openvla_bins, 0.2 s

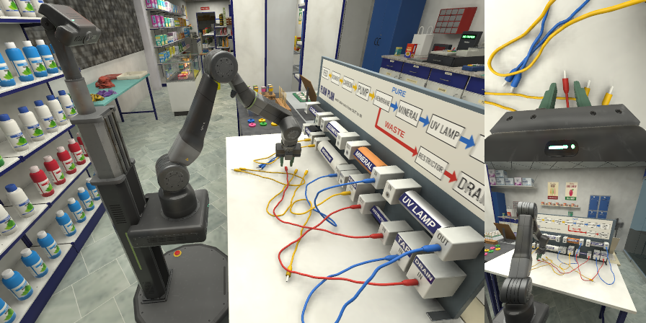R 214 10 1138, 7 65 76, 100 0 -9, 33. Base. Camera 635, -5 -86 -51

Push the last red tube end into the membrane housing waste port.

129 140 135 132 127 129 77 128 128 128
